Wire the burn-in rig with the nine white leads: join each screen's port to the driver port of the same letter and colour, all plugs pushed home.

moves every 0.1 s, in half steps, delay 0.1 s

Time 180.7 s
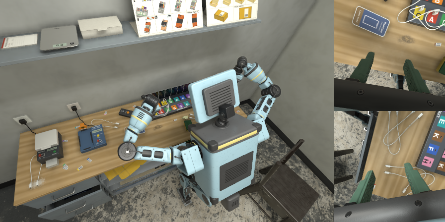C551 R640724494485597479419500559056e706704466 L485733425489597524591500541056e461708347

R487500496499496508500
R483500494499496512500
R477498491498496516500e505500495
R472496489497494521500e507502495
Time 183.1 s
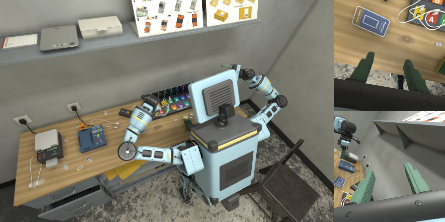C551 R607675486402479496513426566056e722718454 L485733425489597524591500541056e461708347

R535466556477538529500
R536478562473540526500
R535486570467540522500
R532494577458536519500
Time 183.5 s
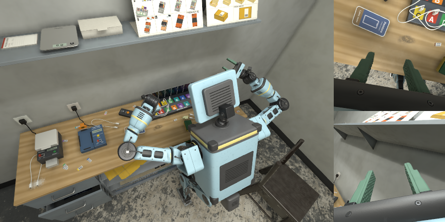C551 R615669499412462529547445569056e725721450 L485733425489597524591500541056e461708347

R528500579454532516500e495490507
R522516580449530512500
R517534574445528509500
R518544564444526505500
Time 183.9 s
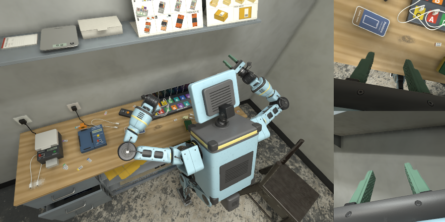C551 R621671516427470562568477569056e724720451 L485734425489597524591500541056e461708347

R515556553443524499500
R513566539445522495500
R511574525446520491500
R512576513446518489500
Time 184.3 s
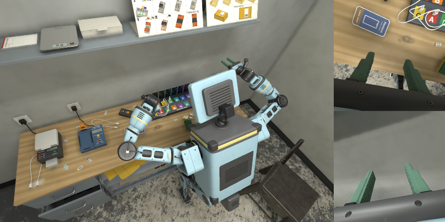C551 R624684526440501580580504560056e721717454 L485733425489597524591500541056e461708347

R510578499448516484500
R510578487449512482500
R513574476451510480500
R514568468455508477500e487478508
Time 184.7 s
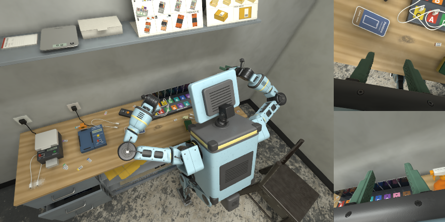C551 R627701525451539578587515547056e719714457 L485733425489597524591500541056e461708347

R515562460457504477500
R516556454459502477500
R518548451461502477500
R518540451465500476500
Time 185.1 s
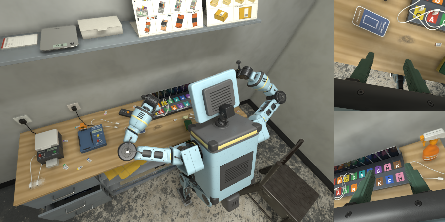C551 R630714516463569562591514539056e716711458 L485733425489597524591500541056e461708347

R518534451469498478500
R520528453471498479500
R521522455473498481500e494486501
R519516457477496481500e494484501
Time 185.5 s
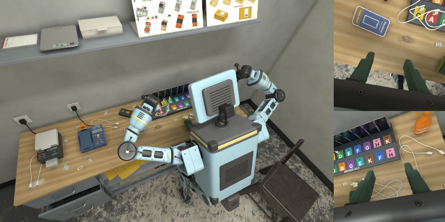C551 R634721505475586544592508538056e714709460 L485734425489597524591500541056e461708347

R517512462480496482500e492488503
R516510468482496486500
R515508474484498488500
R511504476489498489500
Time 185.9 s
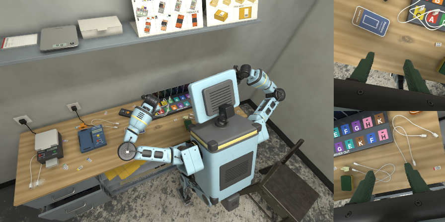C551 R638723497485594530592502539056e713706460 L485734425489597524591500541056e461708347

R508502483491498493500
R507502489493498495500
R503500494
R502500498
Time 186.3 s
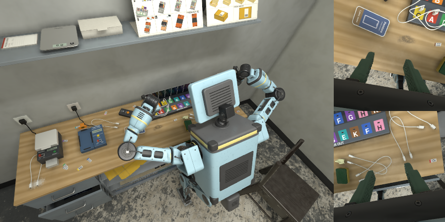C551 R640724494489597524591500540056e712705461 L485733425489597524591500541056e461708347

R500500500
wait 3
B500503499
B499507498
B499511496
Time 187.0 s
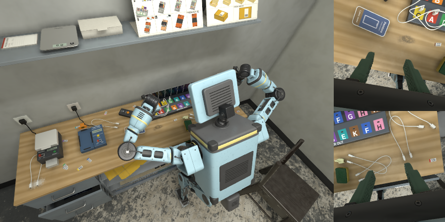C551 R640724494489597524592500540056e712705460 L485733425489597524591500541056e460708347

B499515494
B498520493
B498523492
B497526490
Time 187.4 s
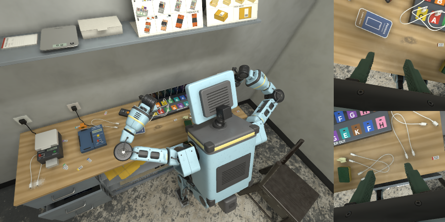C551 R637724490490597524592500539056e708705455 L480733424489597524592500539056e454708346

B497530489
B497532489
B497534488
B497536487
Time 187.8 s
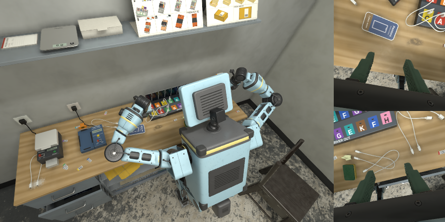C551 R629724483491597524593500536056e700705446 L471733421490597524593500536056e443708344

B497537486
B497537486
B497537486
B497537487
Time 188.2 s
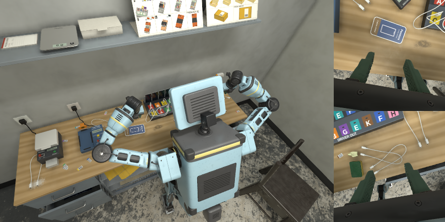C551 R620724474492597525595500532056e689705434 L459733419491597525595500532056e428708344

B497536487
B497534487
B497532488
B497530489
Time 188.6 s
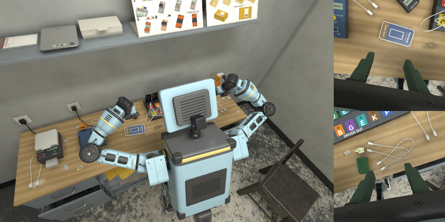C551 R610724466493597525596500528056e678705423 L447734418492597525596500529056e413708343

B498527490
B498524491
B498520493
B498516495
